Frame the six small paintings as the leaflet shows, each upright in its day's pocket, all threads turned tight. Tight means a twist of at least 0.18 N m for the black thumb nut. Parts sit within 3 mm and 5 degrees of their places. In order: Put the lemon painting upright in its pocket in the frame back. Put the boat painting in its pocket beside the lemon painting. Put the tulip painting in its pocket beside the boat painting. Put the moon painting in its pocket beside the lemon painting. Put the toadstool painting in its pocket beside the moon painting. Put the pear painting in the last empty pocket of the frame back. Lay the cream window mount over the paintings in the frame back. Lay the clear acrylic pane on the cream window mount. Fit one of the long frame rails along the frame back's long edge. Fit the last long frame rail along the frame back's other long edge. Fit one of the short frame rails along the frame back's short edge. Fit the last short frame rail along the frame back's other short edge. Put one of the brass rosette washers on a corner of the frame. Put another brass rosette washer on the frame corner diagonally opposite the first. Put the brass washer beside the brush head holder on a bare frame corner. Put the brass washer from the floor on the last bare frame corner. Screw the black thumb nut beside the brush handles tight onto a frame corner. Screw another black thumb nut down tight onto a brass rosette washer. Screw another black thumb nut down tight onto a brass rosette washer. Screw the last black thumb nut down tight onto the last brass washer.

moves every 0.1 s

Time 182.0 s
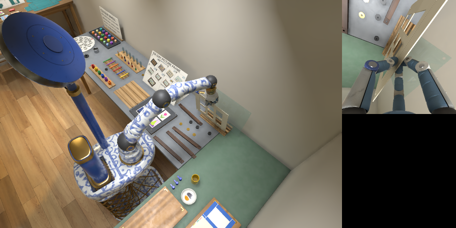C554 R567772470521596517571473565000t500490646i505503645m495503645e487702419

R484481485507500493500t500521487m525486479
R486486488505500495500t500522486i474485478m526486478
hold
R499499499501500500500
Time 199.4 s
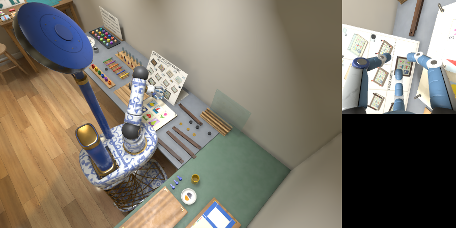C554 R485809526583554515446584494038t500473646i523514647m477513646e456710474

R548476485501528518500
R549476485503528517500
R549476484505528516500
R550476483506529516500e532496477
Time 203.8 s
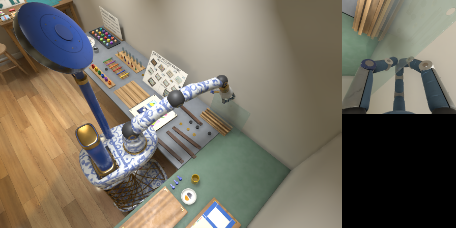C554 R600777482541589517561459568001t500489643i505505642m494504641e505714429

R485500486494503507500t500499500i502500501m497501501
R484500485493503508500t500498501i503501502m496502502
R484500485493503507500t500500501i501500502m498500502
R485500486494503507500t500502500i499499500m501499500
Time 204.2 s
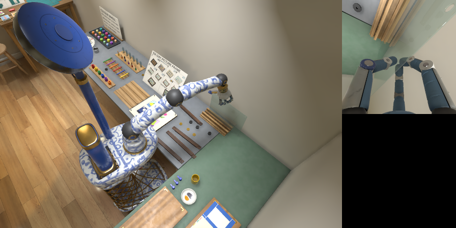C554 R594777475533594507567471568006t500487644i508505643m491506643e504712430

R487500488495503506500t500503499i497498498m503498499
R491500492496502504500t500504499i495497498m505497498
R496500496498501502500t500505498i495496497
Rt500506498i494496497m506497497
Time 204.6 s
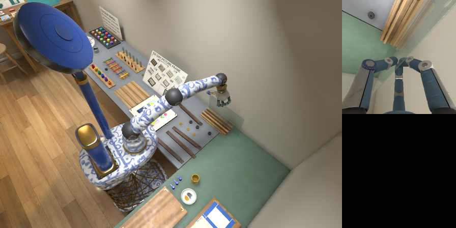C554 R590778472528596501571479567002t500489644i506504643m493504643e503711430

R500500500t500507497i493495496m507496496
Rt500507497i492495496m508496496
Rt500508496i491494494m509495495
Rt500509495i490494493m510494494
Rt500510495i489493492m511494493
Rt500511495i488493492m512493493
Rt500512494i487492491m513493492
Ri486491491m514492491
Rt500513492i485490489m515491489
Rt500514492i484490488m516491489
Rt500515491i483490487m517490488
Rt500516491i482489486m518490487
Rt500516490i481489485m518489486
Rt500517489i480488484m519489485
Rt500518489m520488484
Ri479487483m521488484
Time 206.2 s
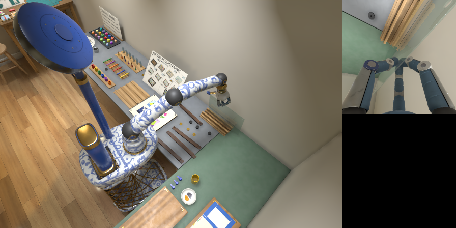C554 R590778472527596501571479567000t500491644i505504643m494503643e503711430

Rt500519488i478487481m522487482
Ri477486481
Rt500520487i476486480m523487481
Rt500521486i476485479m524486480
Rt500522486i475485478m525486479
Rt500522485i474484477m525485478
Rt500523485i474484476m526485477
R499496499t500523484i473484475m527484476
R496491497501500499500t500524483i473483474m527484475
R493486494503500497500
R489483490504500495500
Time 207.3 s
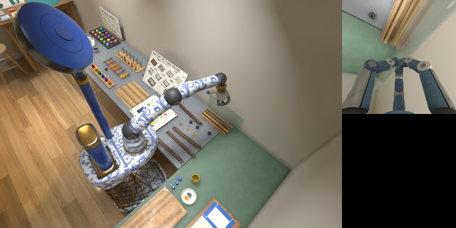C554 R589775471529596503571477567000t500492644i504503643m494503643e501708428

R486481487505500494500
R484481486507500493500
R487486488506501494500
R493493493
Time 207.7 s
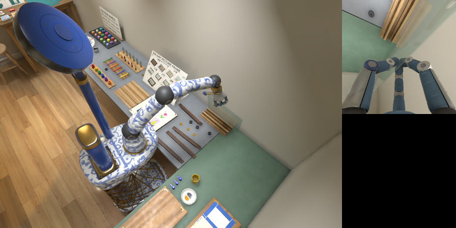C554 R583768465538592511568465564000t500492644i504503643m494503643e490696420

hold
hold
hold
R499499500
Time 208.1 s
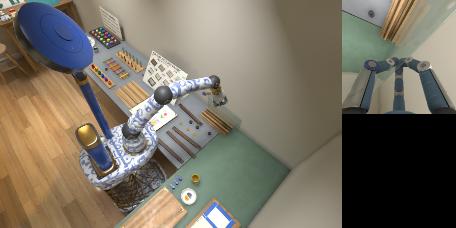C554 R583768465538592511568464564000t500492644i504503643m494503643e489696420

hold
B498499500
B493496500
B485491500
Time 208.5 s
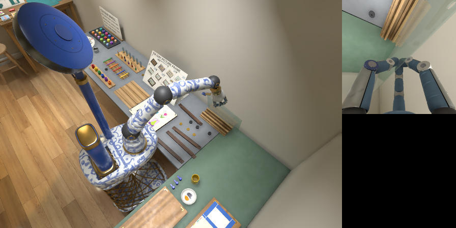C554 R582768464538592511568465564000t500492644i504503643m494503643e489696419

B477486500
B470482501
B464478501
B459475501
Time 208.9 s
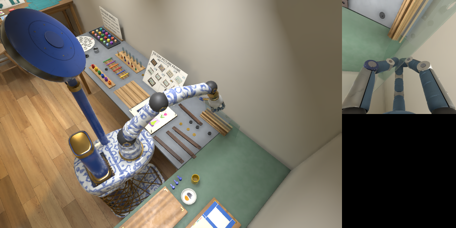C554 R576768452538592511568465564000t500492644i504503643m494503643e483696406

B455473500
B452472500
B451471500
B452471501
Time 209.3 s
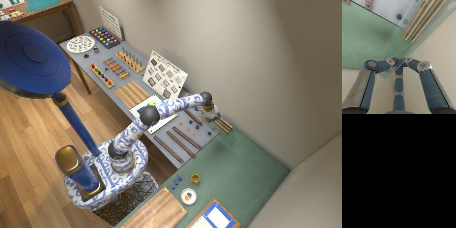C554 R568768434538592511568465564000t500492644i504503643m494503643e473696386

B454472501
B456473501
B461476500
B467480500
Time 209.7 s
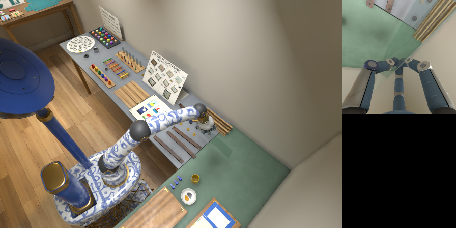C554 R557768412538592511568464564000t500492644i504503643m494503643e464696366

B474485500
B481489501
R500499501 B489493501
hold
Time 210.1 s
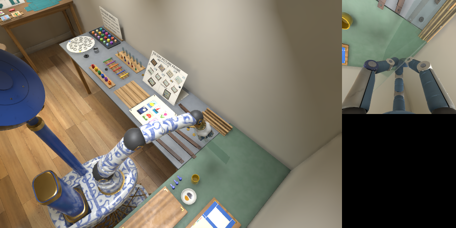C554 R553768403538592511568464564000t500492644i504503643m494503643e460696357

hold
hold
hold
hold
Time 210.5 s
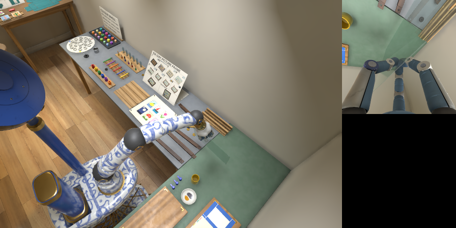C554 R553768403538592511568464564000t500492644i504503643m494503643e460696357

hold
R492498505500493500500
R482496511499486501500
R472493517498478501500
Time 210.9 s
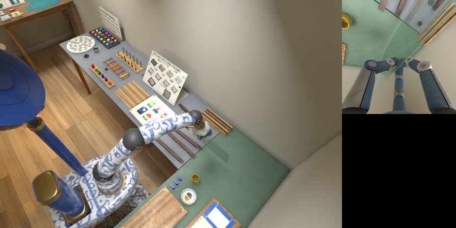C554 R550767405536592514562465570000t500492644i504504643m494503643e458695356

R466493521497472502500
R462493524497469502500
R460494525497467502500
R459494526497466501500
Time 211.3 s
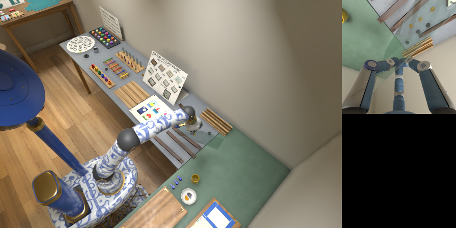C554 R534765415526594523527470592000t500492644i504504643m494503643e454691354

R459494526497466501500
R459494526497466501500
R459494527496466500500
R459494527496467499500
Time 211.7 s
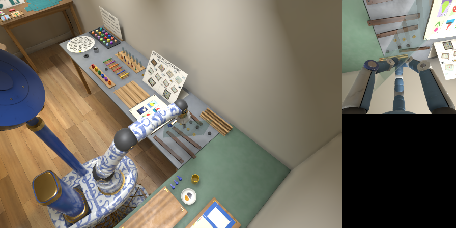C554 R517763426513595527481476595000t500492644i504504643m494503643e451690354

R459495527497467499500
R459495526497467499500
R459495526497467499500
R459495527498467498500
